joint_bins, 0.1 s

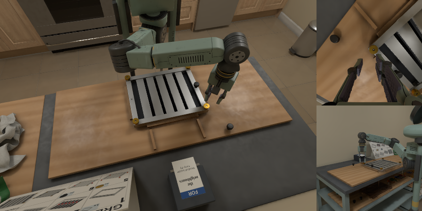R joints 36 109 -73 101 -68 102 115, 666 149 969, -1 0 -100, -71 -71 1, 35. Torso joints 584. Base. Camera 1026 -164 1556, -54 12 -84, 24 97 -1

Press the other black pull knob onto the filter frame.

118 129 121 108 124 128 125 74 128 128 128 128
